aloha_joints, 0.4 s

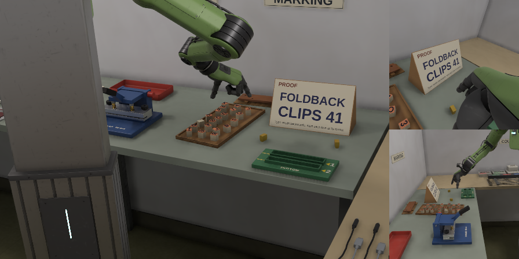R joints -38 55 122 -82 139, 297 -459 167, 36 -4 -93, -9 -100 1, 72, tips 15 -12 123, 15 106 124, 6 44 74, -10 40 66. Torso joints 871. Base. Camera -1415 -378 813, 91 2 -41, 0 -100 -6
[-0.664, 0.967, 2.132, -1.438, 2.421, 0.75, 0.015, -0.012, 0.123, 0.015, 0.106, 0.124, 0.006, 0.044, 0.074, -0.010, 0.040, 0.066, 0.871, 0.000, 0.000, 0.000]

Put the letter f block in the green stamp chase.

[-0.678, 0.980, 2.138, -1.434, 2.439, 0.75, 0.015, -0.012, 0.123, 0.016, 0.106, 0.124, 0.006, 0.044, 0.074, -0.010, 0.040, 0.066, 0.871, 0.060, 0.000, 0.000]
